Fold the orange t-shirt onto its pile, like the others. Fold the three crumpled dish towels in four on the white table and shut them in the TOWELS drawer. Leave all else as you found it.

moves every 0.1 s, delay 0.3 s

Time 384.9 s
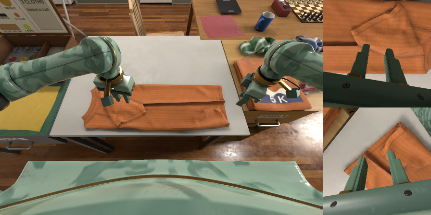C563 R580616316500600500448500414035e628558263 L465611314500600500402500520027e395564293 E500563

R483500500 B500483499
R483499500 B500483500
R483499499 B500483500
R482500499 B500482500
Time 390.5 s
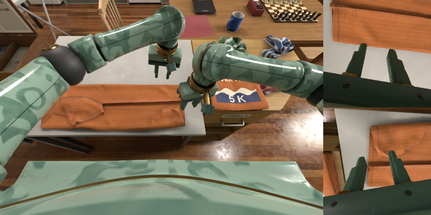C563 R526611307492600499403492475038e600564294 L504610342492600500401492507036e442559309 E500563

R497497494499512501500 L521498515
R498498495499508501500 L515499511501499500500
R498498497 L507499506
R499499499500501500500 L502499502501500500500
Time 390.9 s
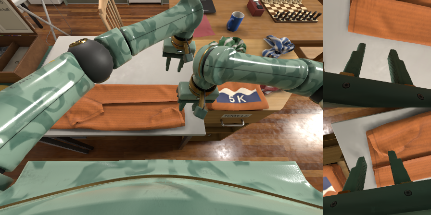C563 R524609304490600500401490497038e600562295 L516609350490599499401490503040e461555308 E500563

hold
L500500500
hold
R500504500e502497503 L500505499e501508499
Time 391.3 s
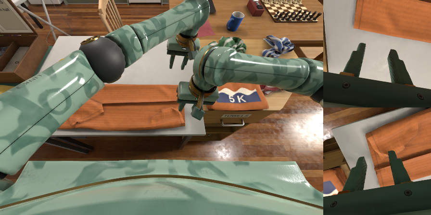C563 R524609303490599500401490502038e600561295 L519609353490599500401490503040e469552306 E500563

R499512500e503495508 L500513499e500520501
R500520500e503498511 L500522500499500500500e500529503
R500526500499500500500e502504512 L500527501e499533504
R500525500e501508511 L500526500e497533505
R500521499e501510510 L500522499e495530506
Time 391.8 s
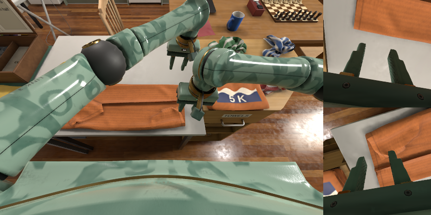C563 R524610303490599500401490502038e601559296 L519610352490599500401490503040e469554305 E500563

R500518499e501510510 L500518499e495527507
R500519500e500511510 L500519499e496527507
R500520500e499511510 L500520500e496527507
R499519499e499510511 L500520500e495526508
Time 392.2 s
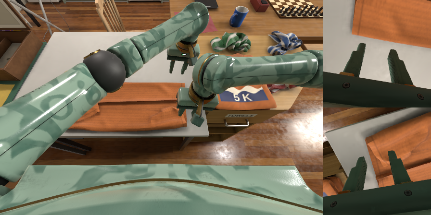C563 R523611299490599499401490503038e601553297 L519611348490599499401490503040e467558303 E500563

R499518499e499509512 L500518500e494524509
R500514500501500500500e499505512 L500513499e493521511
Re499497509 L500505499501500500500e494510509
R500500499 Le496501505
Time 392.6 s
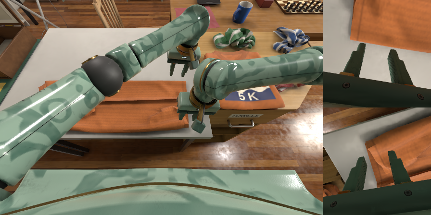C563 R523611295490599499401490503038e601548297 L518611344490599500401490503040e465561302 E500563

L500497499
hold
hold
R500505500 L506505500
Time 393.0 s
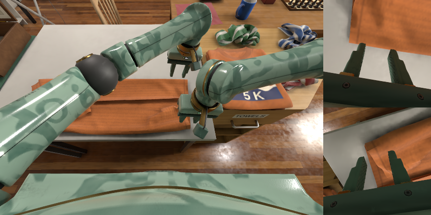C563 R523608292490599501401490503038e600542298 L518608341490599501401490502040e463560303 E500563

R500509499 L513508499
R500511499 L517510499
R500509500 L515509500
R500506500 L509505500
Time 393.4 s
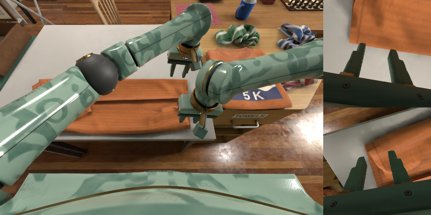C563 R524609292490599500401490503038e600543298 L519609342490599500401490502040e464560302 E500563

hold
hold
L500500499
hold
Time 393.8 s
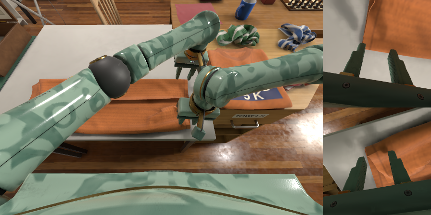C563 R523613292490599500401490503038e600546298 L525613341490599500401490503040e471558300 E500563

hold
R501501499 L502501499
R503503498 L504503499
R504505498 L505506498
R503507498 L505508498
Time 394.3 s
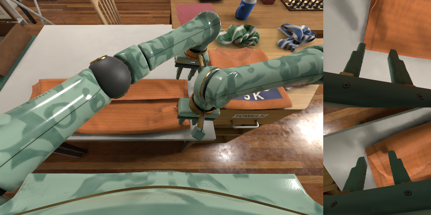C563 R524613292490599500401490503038e600546298 L525613341490599500401490502040e471559300 E500563

R501509498 L503509499
R500509499 L500510500
R500508500 L500508500
R500506500 L500506499
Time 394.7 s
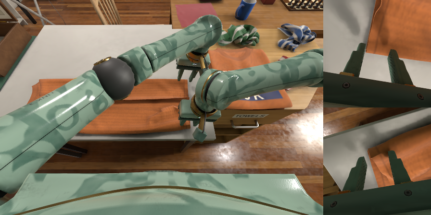C563 R525615291490599500401490503038e601547297 L527615341490599500401490502040e474559299 E500563

L500503499
hold
hold
hold
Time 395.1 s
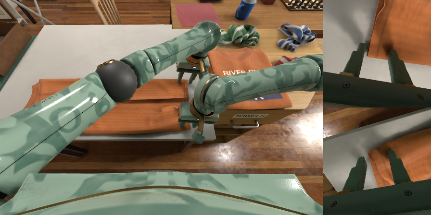C563 R525618291490599500401490503038e601550296 L528619341490599500401490502040e475560298 E500563

R500501499 L500501500
R500502499 L500502500
R500502499 L500502499
R500502500 L500502499
R499502500 L500502500
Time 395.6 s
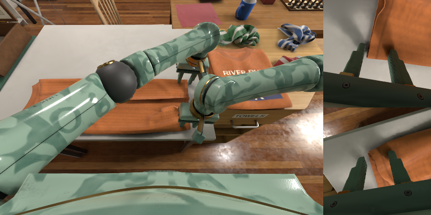C563 R525619291490599500401490503038e601550296 L527619341490599500401490502040e475560298 E500563

R500502500 L500503500
L500502500
R500501499 L500502500
L500503500
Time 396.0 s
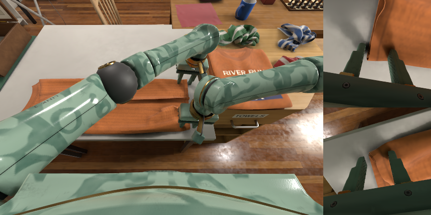C563 R525619291490599500401490503038e601551296 L527620341490599500401490502040e475560297 E500563

R500502500500500500496 L499502500500500500495
R499502501
R498502500500500500494 L498502500500500501494
R498502500 L497502500
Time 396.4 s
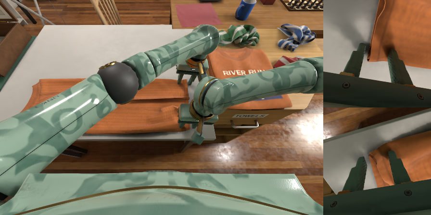C563 R525620291490599500401490503038e601551296 L528621341490600500401490503039e476560297 E500563

R498502500500500500492 L497502500500500500492
L496502500
R498502500500500499495 L496502500500500500495
R497502499
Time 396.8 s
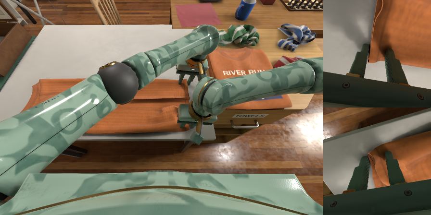C563 R524621291489599500401489503028e601552296 L527621341490599500401490503029e475560297 E500563

R498502499500500500494 L497503500500500500494
R498502500 L496502500
R498503500500500500496 L497502500500500500496
R498502500 L497503500
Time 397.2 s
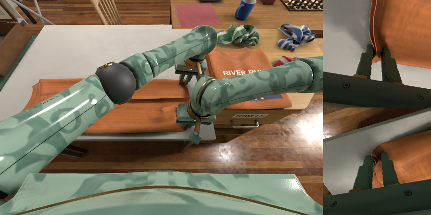C563 R523620292490599500401490503016e599552297 L526621341490599500401490503016e474561298 E500563

R498502499 L497503500
R497502499 L496502500
hold
R498502500 L497503500
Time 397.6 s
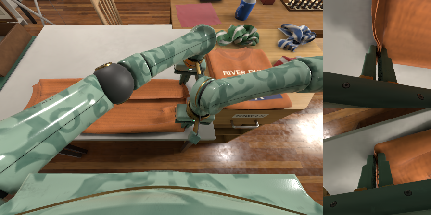C563 R523620292489599500401489503006e599552297 L525621341490599501401490503006e472562298 E500563

hold
hold
hold
hold
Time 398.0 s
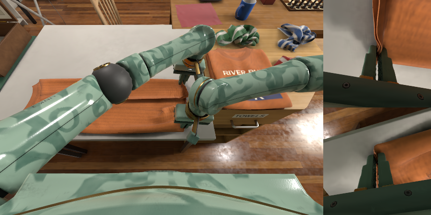C563 R522620292489599501401489503006e598552298 L525621341490599501401490503006e471562299 E500563

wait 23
R500501499 L498501499
R498496499500500499500 L497497499
R496490499500500498500 L495491500499499499500
R494483498500499498500 L492482500499499498500
R492478497500499498500 L491477499
R491476498500500498500 L490476499500500498500
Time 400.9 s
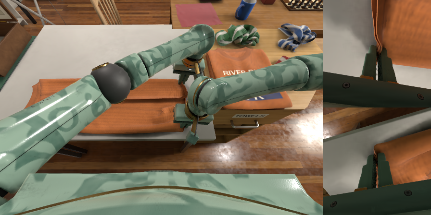C563 R521619291490600500401490503006e597551298 L524620341490599500401490503005e470563299 E500563

R490477498499500498500 L489476500500500498500
R489478499499500498500 L487477500
R487478499500500498500 L487478499499500499500
R486478499 L486478499
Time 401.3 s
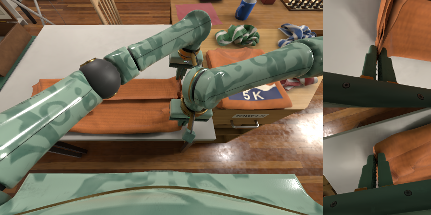C563 R518610291493600500400493502006e592544302 L520611341493600500400493502005e464562302 E500563

R486479498500500499500 L485478500500500498500
R486479498499500499500 L484479500
R484479499499500498500 L483479499500500499500
R483480499 L483480499499500499500
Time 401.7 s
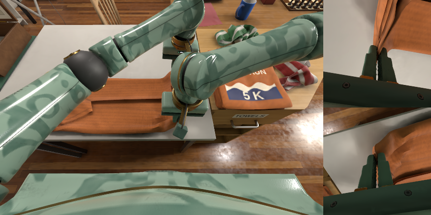C563 R513601291495600500400495502006e586536305 L514601341495600500400495502005e457559305 E500563

R482480499500500499500e480485503 L482479500
R482480499500500499500e480486502 L481480500500500499500
R481481499500500499500e477485501 L480481499500499499500
R479481499500500499500e478486501 L479482499500500498500
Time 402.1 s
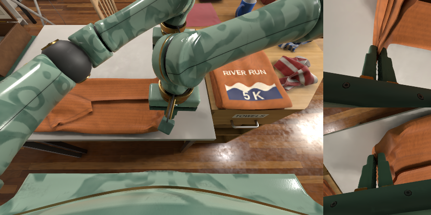C563 R506593291498600500400498502006e578527307 L507593341497600499400497502005e448555308 E500563

R479482499500500499500e479486500 L480483500
R483486499 L483486500500500499500e481486501
R488491499 L488490499e486486501
R494495499 L494495499
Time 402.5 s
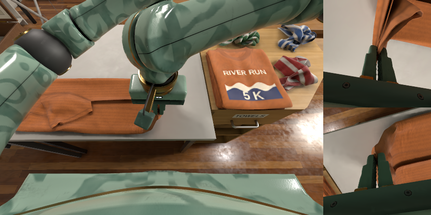C563 R498584291499600500400499502006e568521308 L498585341499600500400499502005e438550309 E500563

L498499500499500500500
hold
hold
hold
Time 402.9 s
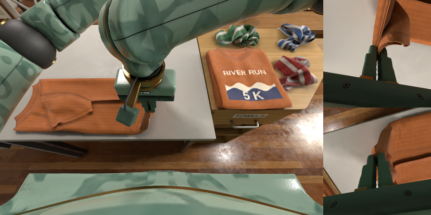C563 R493581291500600500400500502006e563517308 L494581341500600500400500502005e432546310 E500563

R500500499500500499500
hold
hold
hold
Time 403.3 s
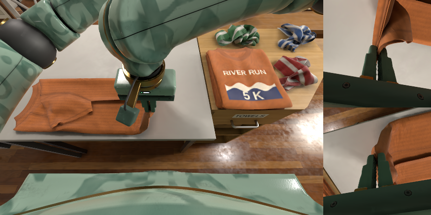C563 R493581291500600500400500502006e563517308 L494581342500600499400500502005e432546310 E500563

hold
hold
hold
hold
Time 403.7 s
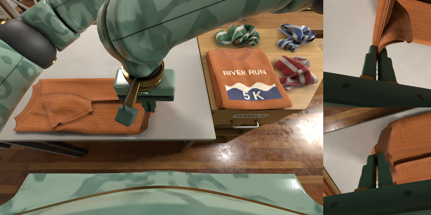C563 R493581291500600500400500502006e562517308 L494582342500600499400500502005e432546310 E500563

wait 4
B500504500
B500511500
B500519500
B500527500
B500535500
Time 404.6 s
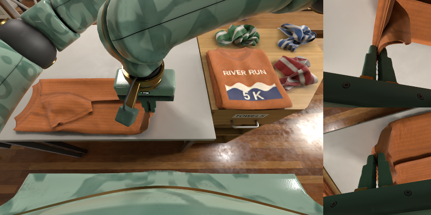C563 R493581291500600500400500502006e562517308 L494582341499600499400499502005e432546310 E500563

B500542500
B500548500
B500554500
B500557500
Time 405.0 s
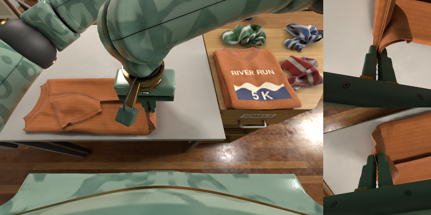C563 R493581291500600500400500502006e562517308 L494582341499600499400499502005e432546310 E500563

B500561500
B500564500
B500567500
B500567500
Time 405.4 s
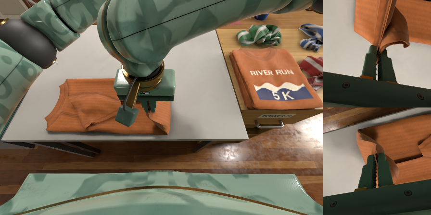C563 R493581291500600500400500502006e562517308 L494582342499600499400499502005e432546310 E500563

B500566500
B500565500
B500562500
B500560500
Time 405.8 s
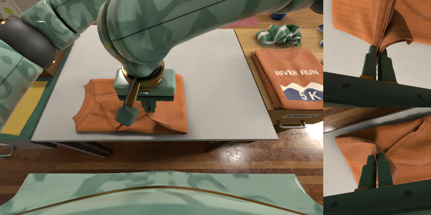C563 R493581291500600500400500502006e562517308 L494582342500600499400500502005e432546310 E500563

B500555501
B500550500
B500544500
B500537500
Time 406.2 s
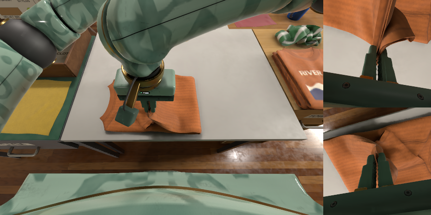C563 R493581291501600500400501502006e563517308 L494582342500600499400500502005e432546310 E500563

L501499499 B500530500
B500522500
B500515500
hold
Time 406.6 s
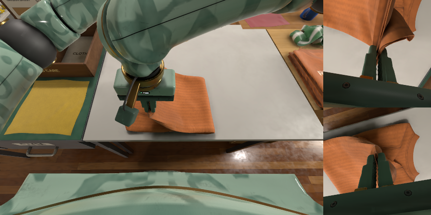C563 R493581291501600500400501502006e563517308 L494582341500600499400500502005e432546310 E500563

hold
hold
hold
hold
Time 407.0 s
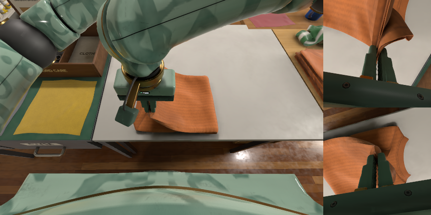C563 R493581291501600500400501502006e563517308 L494581341500600499400500502005e433546310 E500563

hold
hold
hold
hold
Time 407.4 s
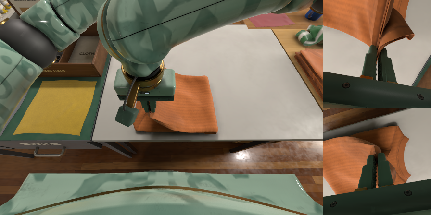C563 R493581291500600500400500502006e562517308 L494581341500600499400500502005e432545310 E500563

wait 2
R500500500 L500500499
Re500499499 Le501500497
Re500498498 L500501500e503499494
R500500499e500497497 Le504497493
Re500497496 Le504497492
Re501497496 Le504497491
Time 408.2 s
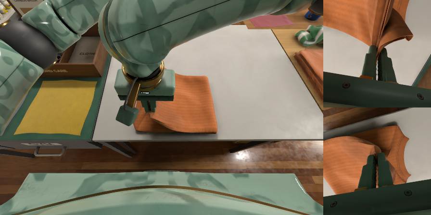C563 R493583292500600500400500502006e562518308 L494583342500600499400500502005e432547310 E500563

Re501496495 Le505496490
Re501495495 Le505495489
Re500494494 Le505494489
Re500495494 L499500499e505493489
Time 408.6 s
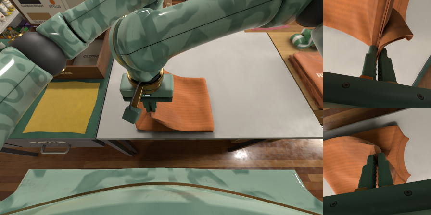C563 R493590295501600500400501502006e563524310 L494590346500600499400500502005e434552310 E500563

Re500495494 Le506492489
Re500495494 Le506492490
R500499500e500496495 L500499499e505493492
Re500496496 Le504494494
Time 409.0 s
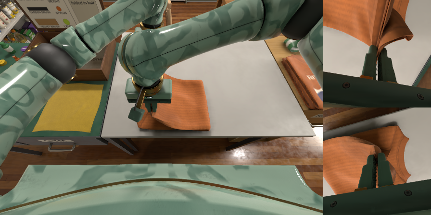C563 R493599299501600500400501502006e563531312 L494599349500600499400500502005e436559310 E500563

hold
Re500497498 L500498500e502496497
hold
hold
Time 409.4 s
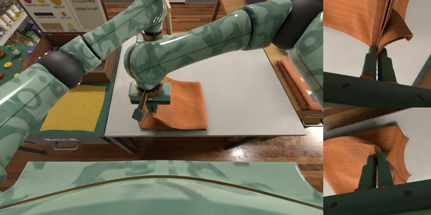C563 R494606302501600500400501502006e563536312 L494606352500600499400500502005e438563309 E500563

hold
hold
hold
hold
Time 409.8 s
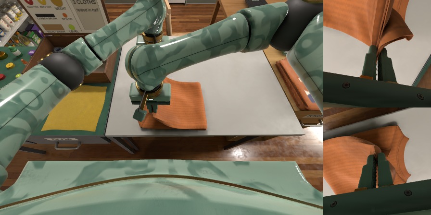C563 R493607302500600500400500502006e563536312 L494607353500600499400500502005e439563308 E500563

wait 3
R503494499 L503494499
R507488499500500499500 L507488500500500499500
R511482499500500498500 L512483500500501498500
R514479499500500497500 L515480500500500497500
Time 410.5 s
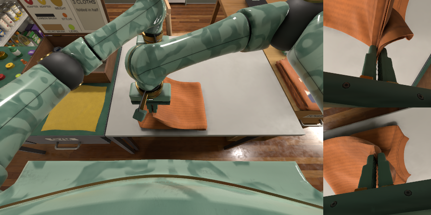C563 R494607302501600500400501502006e563536312 L494607353500600499400500502005e438563308 E500563

R515478500500500497500 L516477500501500497500
R515478500500500497500 L516477500501500497500
R515478499500500497500 L516477500500500497500
R516477499500500497500 L516477500500500497500
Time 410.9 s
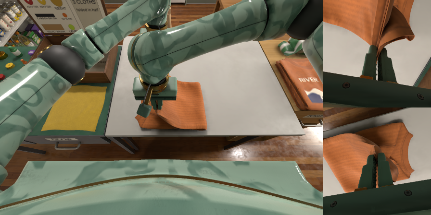C563 R499600302503600500400503502006e566530312 L499600353503600499400503502005e441559310 E500563

R516477499500500497500e512484496 L517477499500500497500
R516477499500500497500 L517477499500500497500
R516476499500500496500 L517476500500500497500
R516474499500500496500 L516473500501500496500
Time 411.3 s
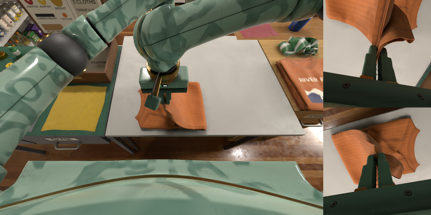C563 R505590302507600500400507502006e570521310 L506590353507600500400507503005e445553311 E500563

R516473499500500496500 L516472499501500496500
R516473499500500497500 L516473499500500497500
R516474499500501497500 L517474499500500497500
R517475499500500496500 L517475499500500496500
